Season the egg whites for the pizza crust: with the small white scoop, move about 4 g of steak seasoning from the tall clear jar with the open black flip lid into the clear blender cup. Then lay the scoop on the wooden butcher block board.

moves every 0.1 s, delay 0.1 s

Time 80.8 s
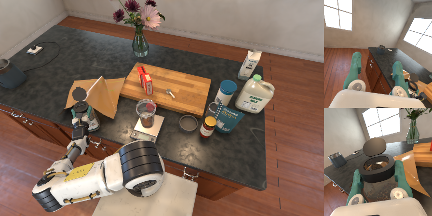C554 R392683380476500597597500524070e423633272 L356608287428502569569501573072e398636179

R502500501
hold
hold
hold
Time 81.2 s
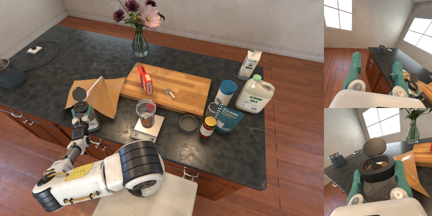C554 R392683380476500597597500524070e423633272 L355608287427502569569501573072e398636179

hold
hold
Re497494505
Re493486513
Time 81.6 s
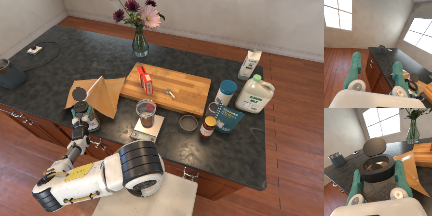C554 R392683380476500597597500524070e423633272 L355608287427502569569501573072e398636179

Re491479519
R501498501e492478519
R501489500e495482506
R504480497500501500500e497483494
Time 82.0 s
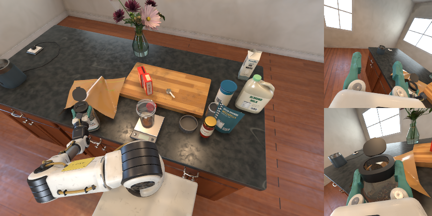C554 R392683380476500597597500524070e420626277 L356608287427502569569501573072e398636179

R515476489501505501500e499481483
R530479482501509500500e500481481
R544484476501513500500e501478480
R554489473501516500500e501477485
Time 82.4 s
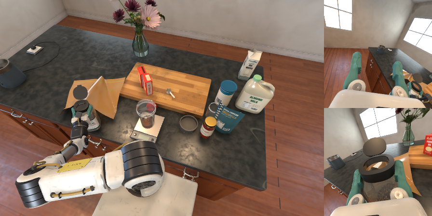C555 R398676376482501598598500518070e420619271 L356608287427502569569501573072e398636178

R558492473501517500500
R559493474501517500500
R559494476501517500500
R561495477501517500500
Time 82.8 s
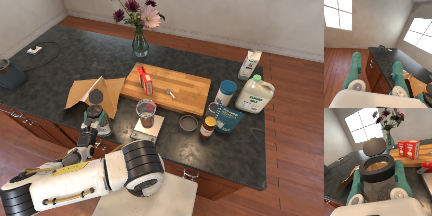C555 R419673365503501600600499497070e420610265 L356608287427502569569501573072e398636178

R562497479501517500500
R563498480501517500500
R562499481501517500500
R563499481501517500500
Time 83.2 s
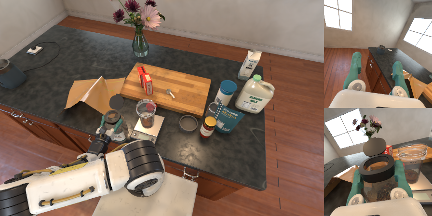C555 R440672358522501597597499478070e421606263 L355608287427502569569501573072e398636178

R563499482501517500500
R563499482501517500500e496503514
R564499481500516500500
R563499482500516500500
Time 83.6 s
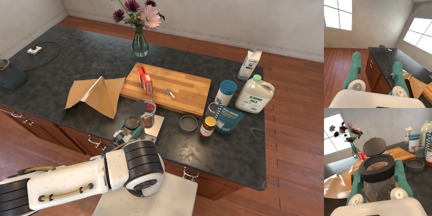C555 R468672349546500589589499454070e420607266 L355608287428502569569501572072e398636178

R561500486500515500500
R560502491501514500500
R557504496500513500500
R555504500500512499500
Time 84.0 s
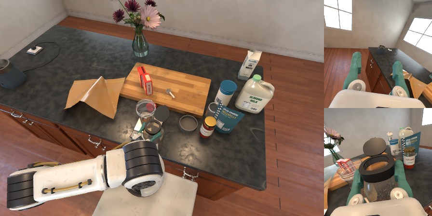C554 R492672344562500578578500438070e419614271 L355608287428502569569501572072e398636178

R554504502500511500500
R554505502500510500500
R549506502500509500500
R542509502500508500500
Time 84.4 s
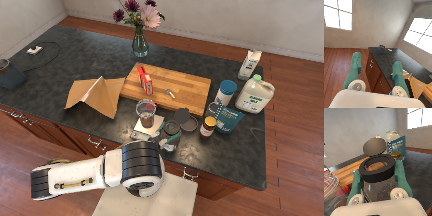C555 R513675344573500568568499427070e420629277 L355608287428502569569501572072e398636178

R527514502
R514518502500503500500
R504516501
R501511500
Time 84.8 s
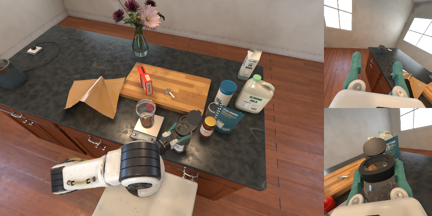C555 R525679346578499563563499422070e424641283 L355608287428502569569501572072e397636178

R501505499
hold
hold
R502502499499500501500
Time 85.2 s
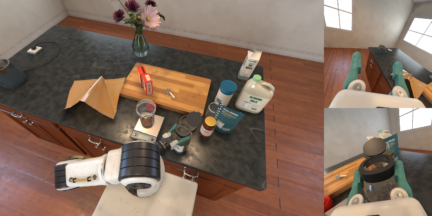C554 R525683346578499562562499422070e425642285 L355608287428502569569501573072e398636179

hold
R501502499499500501510
hold
hold
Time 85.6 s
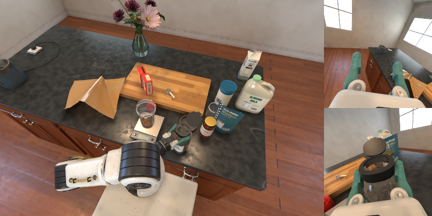C554 R525683346578499562562500422070e425642285 L355608287427502569569501573072e398636178

hold
R502500500500500500500
hold
hold
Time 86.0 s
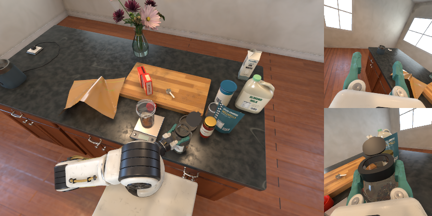C555 R525683346578500562562499422072e425642284 L355608287428502569569501573072e398636178

R499500497
R496501495
R490501491
R485500487
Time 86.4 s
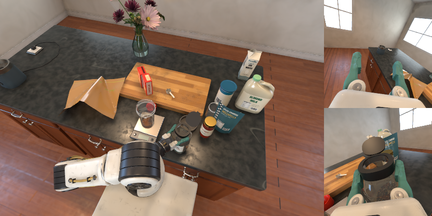C555 R524684345578500562562500422072e425641284 L355608287427502569569501573072e398636178

R482499484
R480497483
R478494481
R474491479
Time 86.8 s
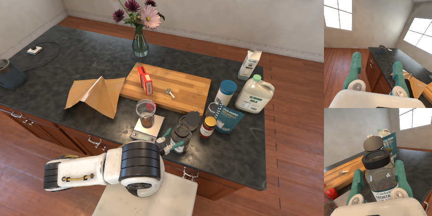C554 R517683339578500562562499422072e421633283 L355608287427502569569501573072e398636179

R475490480e493471485
R481491483e497479480
R489494489e499488484
R496497495e500495493
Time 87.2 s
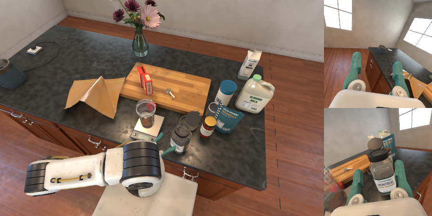C555 R507680332578500562562499422072e419622277 L355608287427502569569501573072e398636178

hold
hold
hold
hold
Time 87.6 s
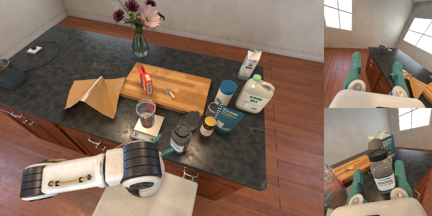C554 R506679330578500562562499422072e419621275 L355608287428502569569501573072e398636179

hold
hold
hold
R501500500
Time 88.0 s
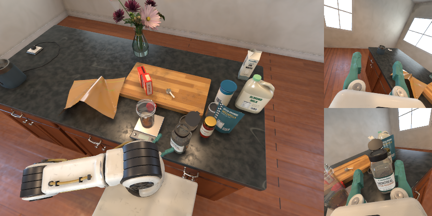C554 R506679330578500562562499422072e419621276 L355608287427502569569501573072e398636179

hold
hold
hold
hold
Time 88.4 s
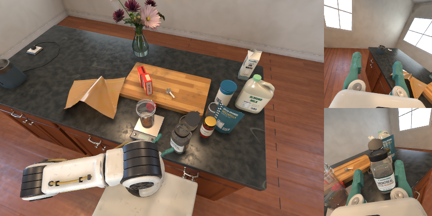C554 R506679330578500562562499422072e419621275 L355608287427502569569501573072e398636179

hold
hold
hold
hold
